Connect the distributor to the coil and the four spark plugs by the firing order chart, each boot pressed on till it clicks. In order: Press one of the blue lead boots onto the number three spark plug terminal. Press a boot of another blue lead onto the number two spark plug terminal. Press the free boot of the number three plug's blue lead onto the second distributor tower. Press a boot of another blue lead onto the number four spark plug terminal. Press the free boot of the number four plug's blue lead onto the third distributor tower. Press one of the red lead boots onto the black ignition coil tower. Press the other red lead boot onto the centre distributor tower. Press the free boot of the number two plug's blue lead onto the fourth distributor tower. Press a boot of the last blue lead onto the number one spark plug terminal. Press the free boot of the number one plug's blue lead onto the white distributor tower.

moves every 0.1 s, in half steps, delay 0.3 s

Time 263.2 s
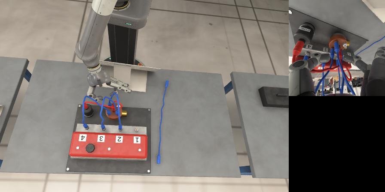C564 R472717351523591465593490536037t500469658i530622660m500529660r470625657e495575423

R504422508504500502500
R512422514508500502500
R537438523518498505500
R561456534530496511500i500503497
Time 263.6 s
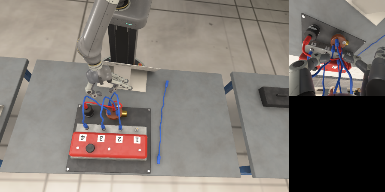C564 R472703352518595473593493535037t500469658i530621660m500529660r470625657e499569433

R581470539543496517500
R593478541549498522500
R601482541551502526500i500503497
R607484541551506528500
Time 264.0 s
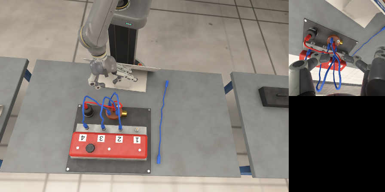C564 R481690358513598488593492535037t500469658i530621661m500529660r470625657e507567441

R613494534547514528500
R617506526543522529500i500503497
R617522520539526523500
R615536514533528517500i500503497
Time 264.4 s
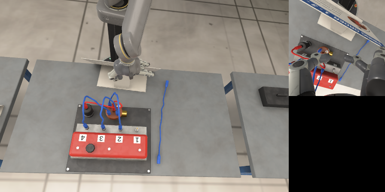C564 R503686367494597524595498530037t500469658i530619662m500529660r470625657e524577437

R610548512528528511500i500507494
R610554510526528505500
R606560511524526501500
R601566515520526499500i500503497
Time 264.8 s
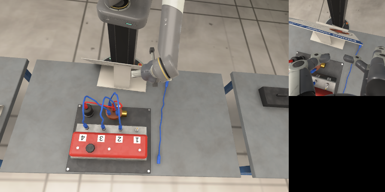C564 R528691371486586549599509512037t500469658i530617663m500529660r470625657e534593426

R597572519516526497500
R591578525512524494500
R575586534504522490500
R557590544494518488500
